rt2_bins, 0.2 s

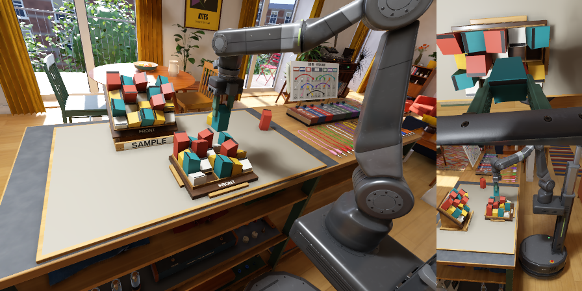R 508 242 233, 0 1 -100, 3 -100 -1, 44. Base. Camera -74 625 515, 71 -48 -51, -48 -87 14

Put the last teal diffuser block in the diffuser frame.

0 125 115 120 128 128 125 179 128 128 128
